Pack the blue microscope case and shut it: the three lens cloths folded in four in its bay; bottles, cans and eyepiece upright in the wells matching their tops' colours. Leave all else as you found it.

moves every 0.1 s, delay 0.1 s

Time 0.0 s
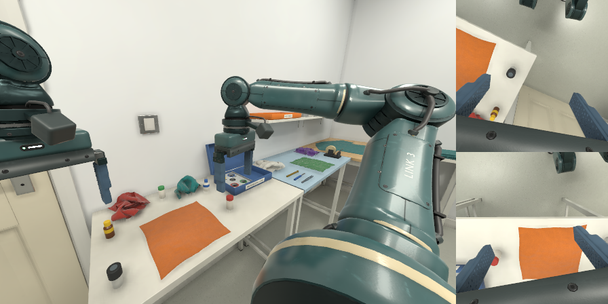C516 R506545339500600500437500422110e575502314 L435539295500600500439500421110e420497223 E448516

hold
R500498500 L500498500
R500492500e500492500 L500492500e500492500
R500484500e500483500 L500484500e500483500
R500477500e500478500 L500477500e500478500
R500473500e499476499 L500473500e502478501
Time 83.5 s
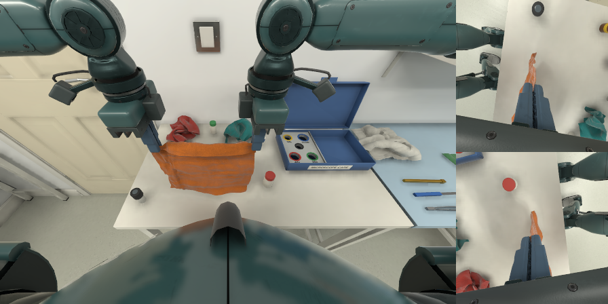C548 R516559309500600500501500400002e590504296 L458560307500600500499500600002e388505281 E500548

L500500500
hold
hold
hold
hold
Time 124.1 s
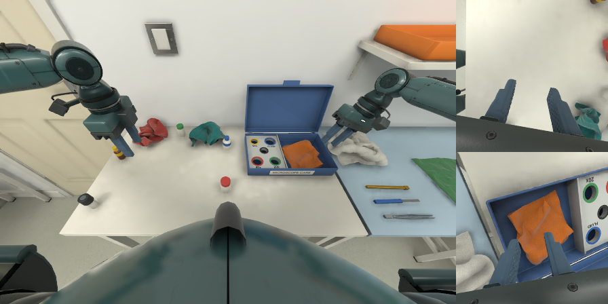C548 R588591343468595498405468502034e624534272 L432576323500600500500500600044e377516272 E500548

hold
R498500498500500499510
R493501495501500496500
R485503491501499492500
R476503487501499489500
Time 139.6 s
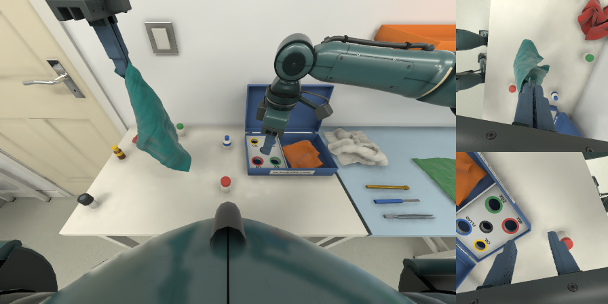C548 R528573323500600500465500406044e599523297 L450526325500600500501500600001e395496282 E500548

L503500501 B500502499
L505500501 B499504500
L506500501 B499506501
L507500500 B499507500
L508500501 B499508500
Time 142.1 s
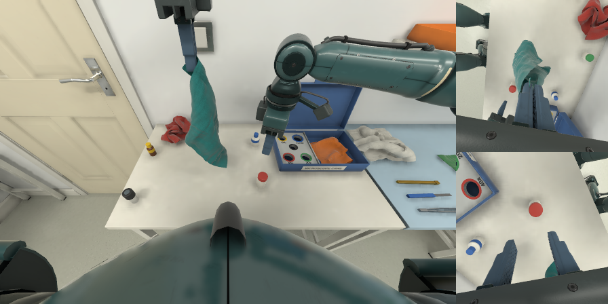C548 R528573323500600500465500406044e598523297 L482526330500600500501500600001e420490293 E500548

L509500501 B498509500
L508500502 B499508500
L508500501 B499507500
L505500501 B499505500
L503500500 B499503500
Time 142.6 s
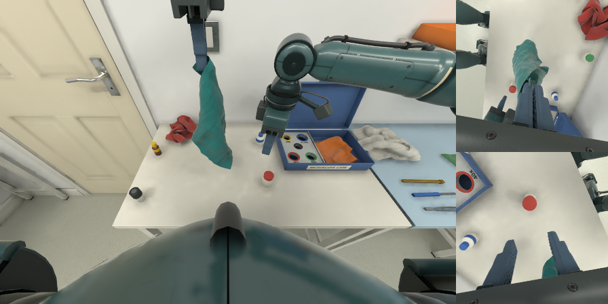C548 R528573323500600500465500406044e599523297 L487526331500600500501500600001e424490294 E500548

B500502500
hold
L500500501
hold
hold
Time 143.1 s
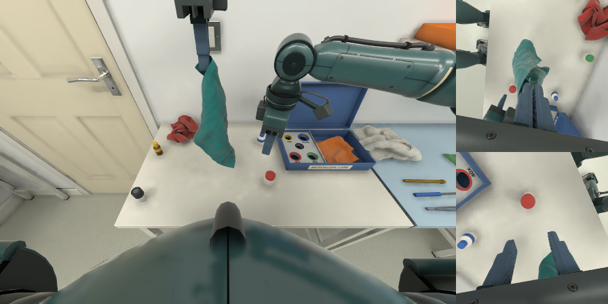C548 R528573323500600500465500406044e599523297 L488526331500600500501500600001e425490295 E500548

hold
hold
hold
hold
hold
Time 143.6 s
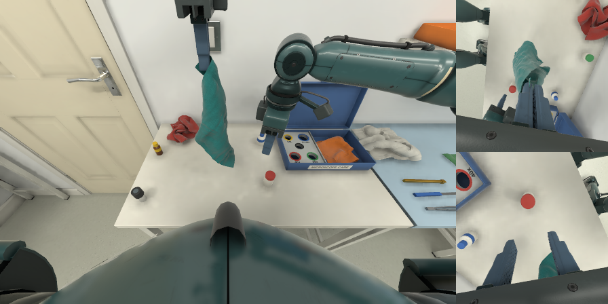C548 R528573323500600500465500406044e599523297 L488526331500600500501500600001e425490295 E500548

hold
hold
hold
hold
hold
R500500500500499502500 L499500500500504500500
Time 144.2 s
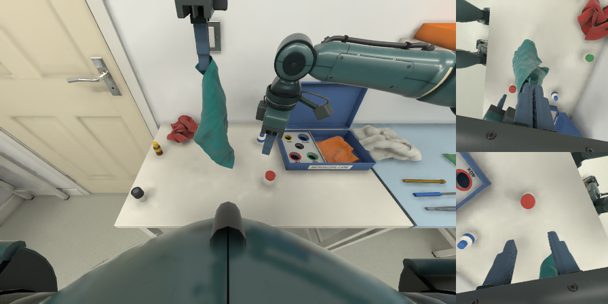C548 R528573323500600500465500406044e599523297 L488526331500600500501500600001e425490295 E500548

R499500500501498504500 L498499499500508500500
R499500500502498507500 L497499498500512500500
R498500500502497509500 L496499498500515500500
R498500500502497510500 L495499498500516500500
R498500501502497511500 L495500499500516500500
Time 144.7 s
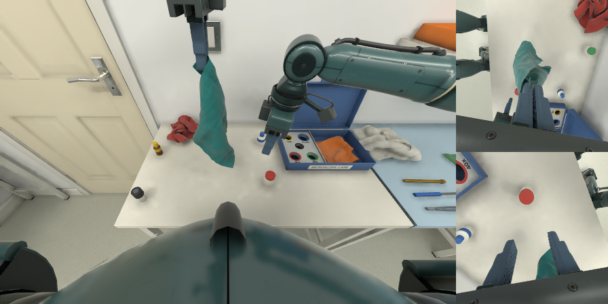C548 R527574323489599502469499405044e604526293 L486526330500600500520500598001e423492295 E500548

R498499501502497511500 L495500498500517500500
R498500500501496510500 L495499498500517500500e496501499
R498500500501496510500 L495499498500517501500e496500499
R498500500502497510500 L495499498500516501500e496501500
R498500500502497510500 L496499498500516500500e496498497
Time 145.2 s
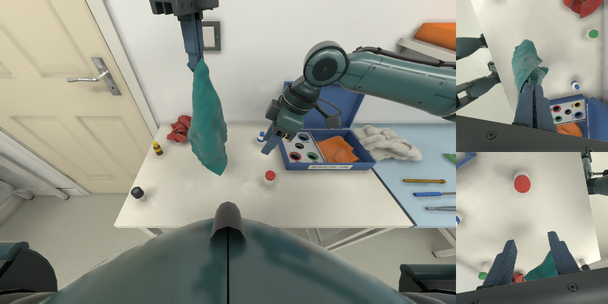C548 R526574323469595504476496403044e611531288 L483525329500600500549500587001e421493295 E500548

R498500500502497510500 L496499498499517500500e496495495
R498499501502497510500 L495499498500517500500e496497496
R498499501502496510500 L495499498500516500500e495501499
R498500500502496510500 L495499498500516500500e495503500
R498500500502497510500 L496499499500517500500e496502500
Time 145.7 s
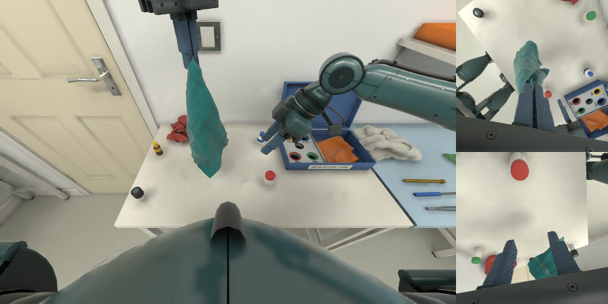C548 R525573323451587505484496401044e616535282 L481525328500600500575500566001e418492294 E500548

R498500500501497510500 L496499498500517500500e496499497
R498500500502497510500 L495499498500517500500e496495495
R498500500502497510500 L495499498500516500500e496497496
R498500500502496510500 L495499498500516500500e496501499
R498500501502496510500 L495499498500517500500e496503501
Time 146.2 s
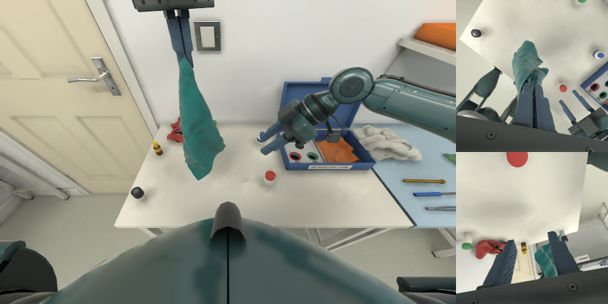C548 R524573323437577504490497401044e620540277 L478524327500600500590500543001e416492292 E500548

R498500501502497510500 L495499498500517500500e496503501
R498500501501497510500 L495499498500516500500e496499498
R498500500501497510500 L496500498500516500500e497495495
R498500500502497509500 L496499499500515500500e497496496
R499500500502497508500 L496499499500513501500e498500499
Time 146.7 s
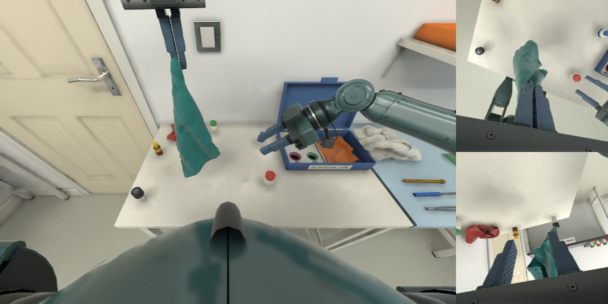C548 R523574323423564501497498400044e622544273 L476524326500600500599500513001e413491291 E500548

R499499501501498506500 L497500499500510500500e498502500
R499500500500499504500 L498500499500507500500
hold
R500500500500500501500
hold
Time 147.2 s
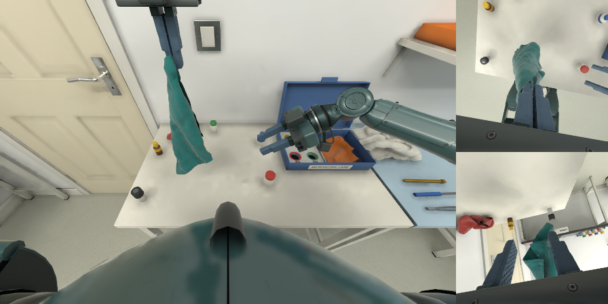C548 R522573323418558500500500400044e622546272 L475523326500600500600500500001e413492291 E500548

hold
hold
hold
hold
R499500500
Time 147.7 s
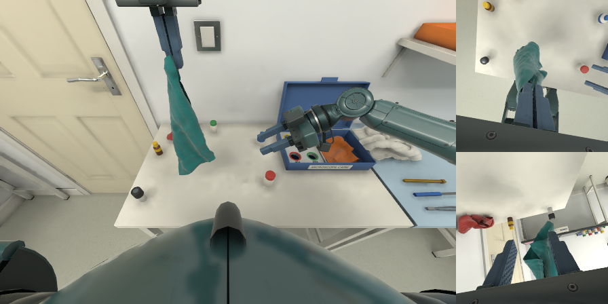C548 R522573323418557500500500400044e622546272 L475523326500600500600500500001e413492291 E500548

hold
hold
hold
hold
hold
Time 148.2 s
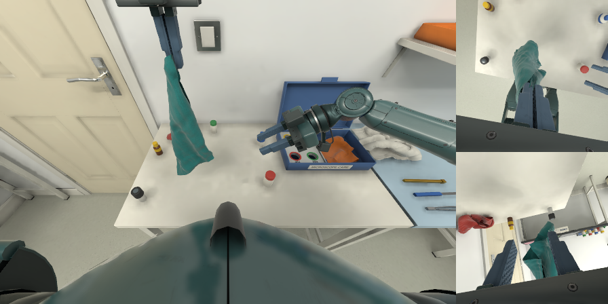C548 R522573323418557500500500400044e622546272 L475523326500600500600500500001e413492291 E500548

hold
hold
hold
hold
hold
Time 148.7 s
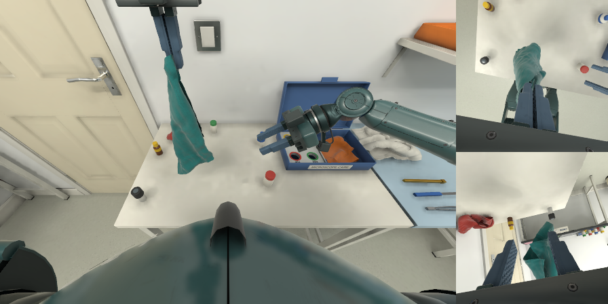C548 R522573323418557500500500400044e622546272 L475523326500600500600500500001e413492291 E500548

hold
hold
hold
hold
hold
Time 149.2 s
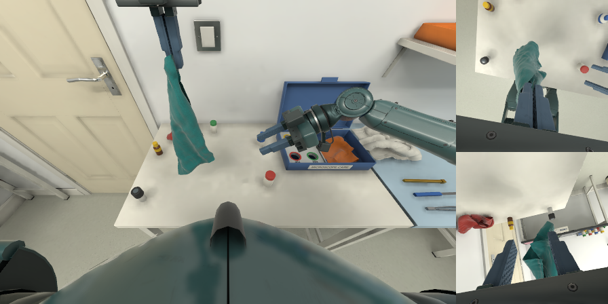C548 R522573323418557500500500400044e622546272 L475523326500600500600500500001e413492291 E500548

hold
hold
hold
hold
R498500499500501501500 L500500502500497500500
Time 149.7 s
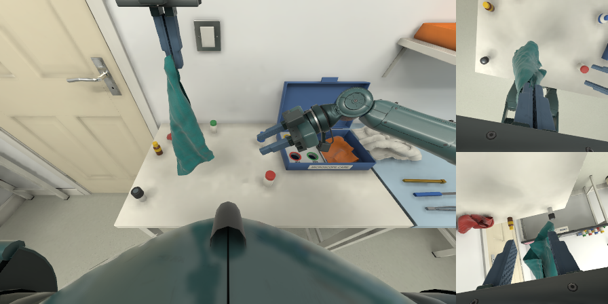C548 R522573323418557500500500400044e622546272 L475523326500600500600500500001e413492291 E500548

R496500499 L499500505500493500500
R494500500501502502500 L499500508500488500500
R492500500501504503497 L498500510500484500500
R492501500501504503500 L498500510500483500500
R492501500501504503500 L498500510500483500500
